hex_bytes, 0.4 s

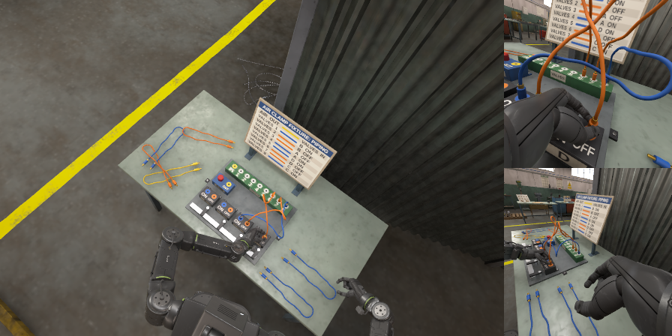R 496 1371 109, -57 82 4, 7 0 100, 14, tips 12 21 104, 13 58 105, 6 36 63, -9 34 55, -18 33 50. L 217 1583 358, 79 61 -1, 2 -4 -100, 2, tips 15 -30 104, 14 -50 105, 5 -38 52, -9 -36 47, -18 -35 43. Base. Camera 1652, 9 90 42, 100 -10 0

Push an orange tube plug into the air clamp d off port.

800800800800800800D508008008008008008008008008008008008008008008007EC800813800800800FFF8008008007F67F0808800800800800800800800800800800800800
